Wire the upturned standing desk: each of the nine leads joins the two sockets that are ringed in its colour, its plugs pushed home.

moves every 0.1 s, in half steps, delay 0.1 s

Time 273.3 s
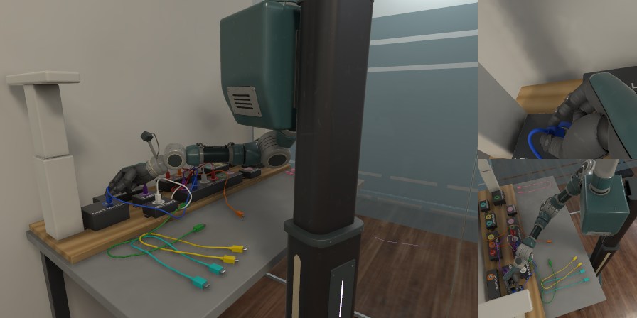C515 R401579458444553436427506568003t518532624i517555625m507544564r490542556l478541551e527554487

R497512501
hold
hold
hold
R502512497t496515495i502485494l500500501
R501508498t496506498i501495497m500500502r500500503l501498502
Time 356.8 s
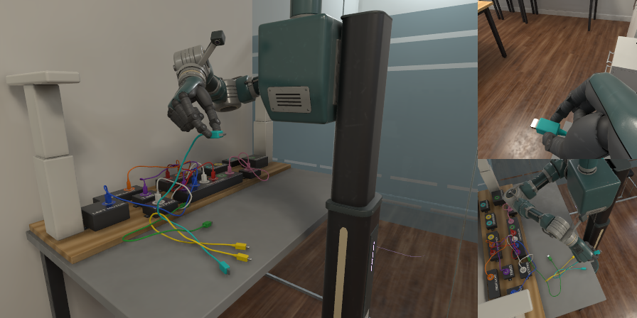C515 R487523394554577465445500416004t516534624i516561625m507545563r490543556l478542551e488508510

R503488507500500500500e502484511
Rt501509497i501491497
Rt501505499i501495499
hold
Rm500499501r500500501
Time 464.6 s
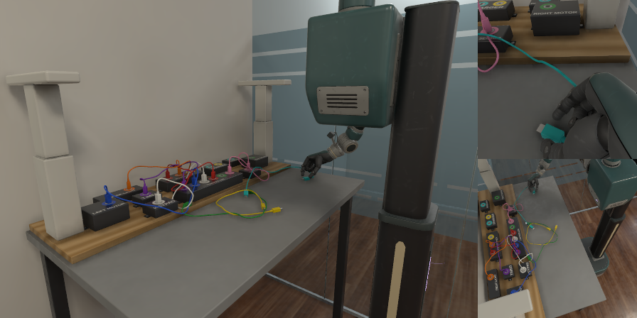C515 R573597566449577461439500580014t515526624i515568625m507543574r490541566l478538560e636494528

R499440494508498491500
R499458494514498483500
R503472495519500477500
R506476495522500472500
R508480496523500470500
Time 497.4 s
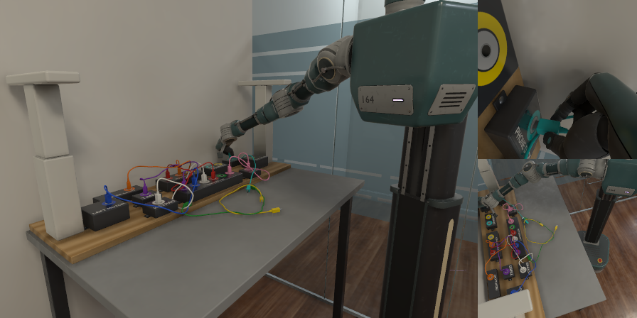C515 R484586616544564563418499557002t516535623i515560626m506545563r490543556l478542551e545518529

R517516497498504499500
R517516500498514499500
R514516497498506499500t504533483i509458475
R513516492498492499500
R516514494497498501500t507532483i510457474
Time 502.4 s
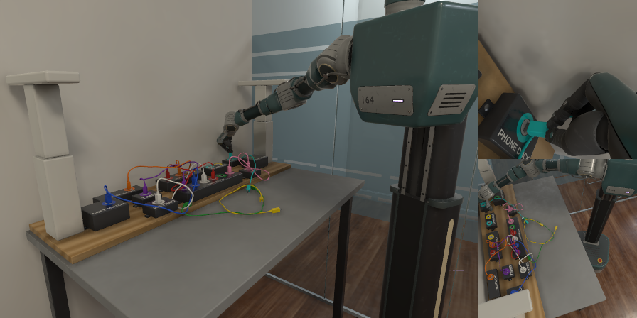C515 R483582616535581548420499560000t513540625i518553626m507543568r490540561l479540555e549511533

Rt503511496i502489496m500501499r500501499
Ri502488496
hold
hold
R511508495
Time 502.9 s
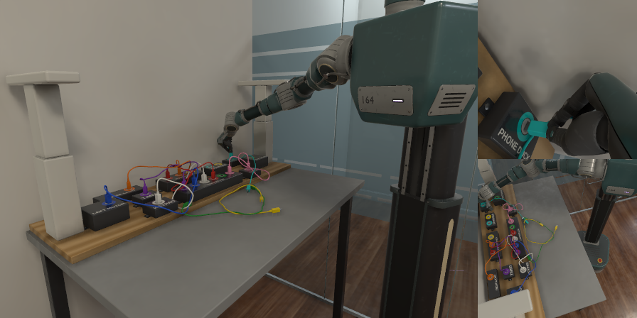C515 R484582616535581548420499560000t514542624i516553626m507544567r490541560l479541554e549511533

R513510495t502511497i503486495
R513514495
R515516496t502513496i502484494m500500499r500501499
Rt502514495i502482493m500500498l500500499
Rt503515494i504481492r499501498
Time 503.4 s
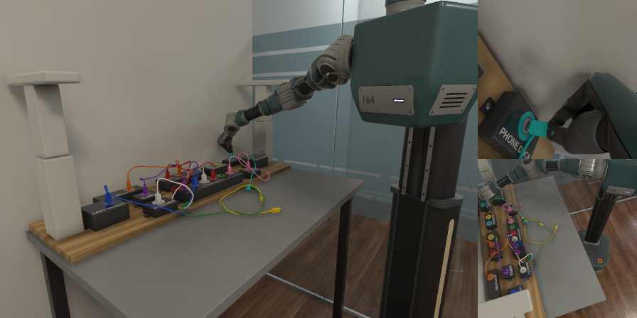C515 R484582616535581548420499560000t513543625i516553626m507544566r490542559l479541554e549512533

Rt503516494i504480492m500500498l500501498
Ri504479491r500501498
R513514495m500501498
R512514494
R510516492
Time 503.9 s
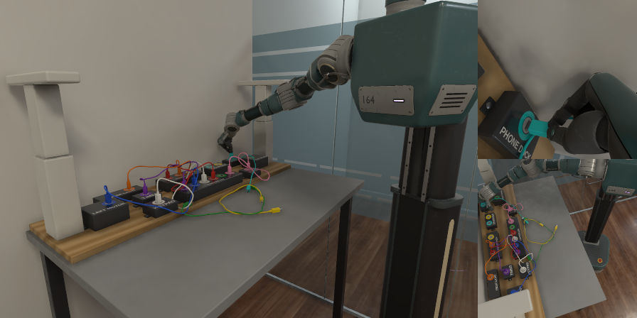C515 R484582616534581548420499560000t513543624i516554626m507545563r490543557l478542552e550512533

R510518490
R510520490r499500499l500500499
hold
hold
hold
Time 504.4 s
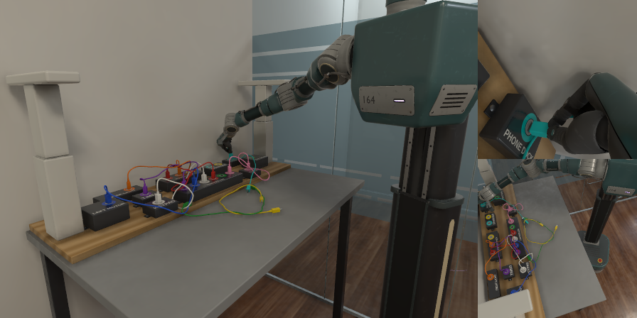C515 R483582614534580548420498560000t513544624i516554626m507545563r490543556l478542551e549512533

R516520499
R518522498
R518524498
R518524498
hold
R514520500
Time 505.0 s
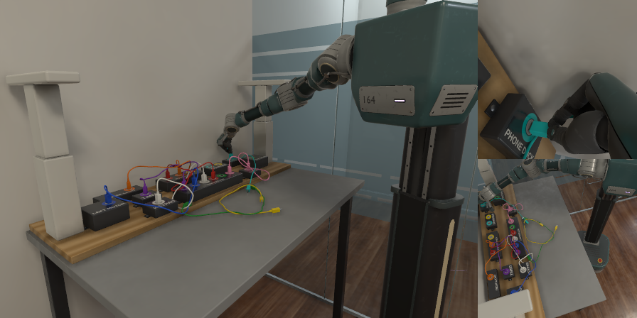C515 R484583614534580548420498560000t514544624i516554626m507545563r489543556l478542551e550512532

R516518499
hold
hold
R514512497t503513495i503481493m500500501r500500501l500500501
R509508497t502502498i501493497m500499505r500499504l500500503
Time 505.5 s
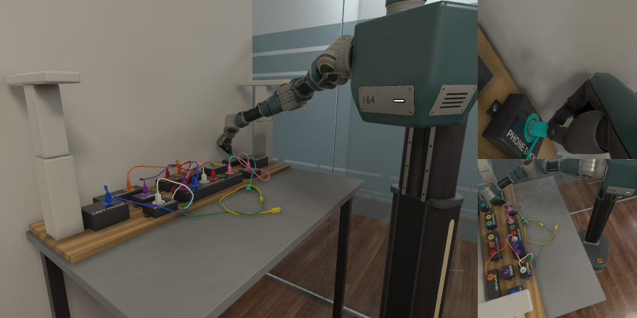C515 R483583614534581548420498560000t514544624i516554626m507545563r489543556l478542551e549512532

R506504495t500489500i497506499m500500507r501498508l501498507
R505492496t501485500i494515500m500498508r500499506l502497506
R505476493t503484501i497515499m500499507r500500502l501498505
R501462488t501489500i497513498m500499504r500500502
R492440477t500497500i499502499r500499503e517484507
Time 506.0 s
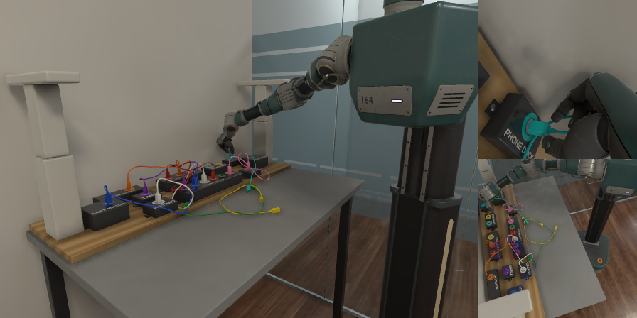C515 R483582614535581547420500560011t515529624i515567626m507543574r490541563l479539558e550511533

R488422468497498501500i500498500r500500502e528502505
R496424456493496503500r500500501e544526499
R510440444491494506500t500501500e555542494
R525462425487490508500e568556486
R536480410482486512500e578562479
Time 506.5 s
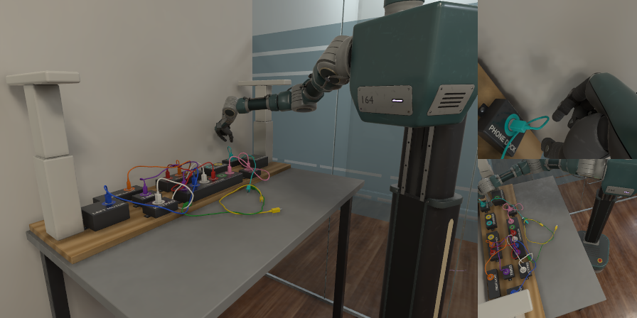C515 R482564604531584545418500557012t515528624i515566625m507543574r490540565l479539559e562514534

R544492402479484512500e582558474
R544496399476482513500e574564464
R543500396475482512500e566558461
R541506395473482511500
R541508395473480511500
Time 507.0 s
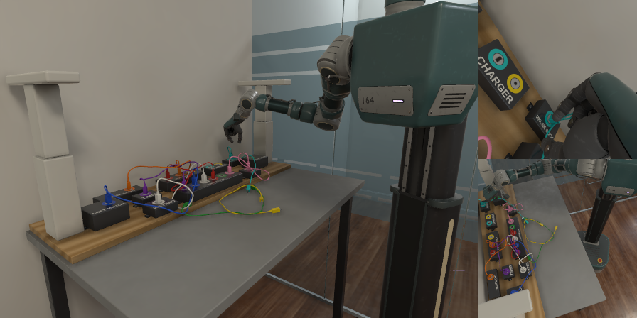C515 R493562578515594532410499544012t515528624i515566625m507543574r490540565l479539559e583529526

R542512398473480511500
R540516396474482509500
R540520396473482508500
R541524395471480507500
R541526395471480507500
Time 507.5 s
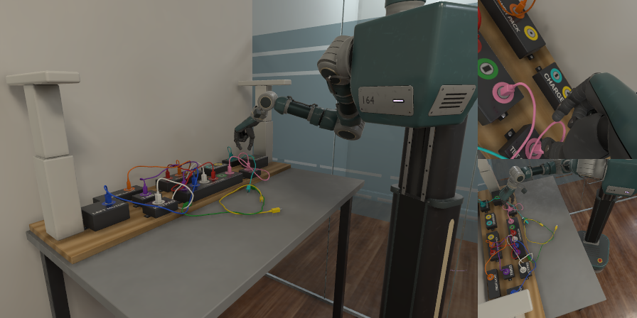C515 R504565552503599512404499529012t515528624i515566625m507543574r490540566l479539559e600537515

R539530395472482505500
R539534395472482505500
R539540395471482504500
R539540395471482504500
R537542401472482502500
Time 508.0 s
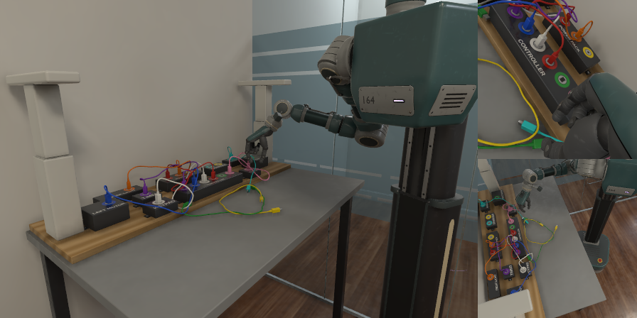C515 R514573525498599489401500513012t515528624i515566625m507543574r490540566l479539559e613541501

R533544411476484500500
R525552432483488500500
R516558455488492499500
R508554479493496500500
R501542491
